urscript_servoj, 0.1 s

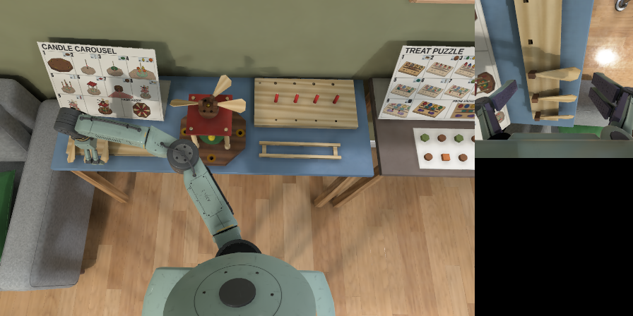R joints -24 98 -87 57 91 -96 -9, 645 523 80, 7 0 -100, -100 0 -7, 120. Torso joints 571. Base. Camera 202 3 1236, 33 1 -94, 2 -100 0
servoj([-0.4151, 1.7054, -1.5187, 0.9933, 1.5854, -1.6793, -0.1627])
rq_move(0)
set_torso([0.571])
set_base([0.000, 0.000, 0.0000])

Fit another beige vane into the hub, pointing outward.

servoj([-0.4105, 1.6981, -1.5530, 1.0010, 1.5987, -1.6463, -0.1597])
set_base([0.000, 0.000, 0.0001])
